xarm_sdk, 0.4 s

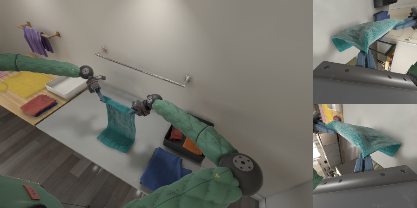R 707 -54 306, -16 69 -71, 39 -62 -68, 4. L 708 167 305, -18 -68 -71, -40 -61 68, 4. Base. Camera 202 -422 1011, 66 26 -70, 45 -89 9
right.set_servo_cartesian([706.7, -53.5, 305.5, -136.1, -9.9, 23.1])
right.set_gripper_position(31)
left.set_servo_cartesian([707.8, 166.9, 304.7, 136.3, -9.3, -24.2])
left.set_gripper_position(31)
base.move(0.0, 0.0, 0.0)

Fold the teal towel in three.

right.set_servo_cartesian([746.0, -53.9, 267.9, -136.1, -9.9, 23.0])
right.set_gripper_position(48)
left.set_servo_cartesian([747.4, 166.6, 267.2, 136.3, -9.4, -24.0])
left.set_gripper_position(46)
base.move(-0.1, 0.2, 0.0)
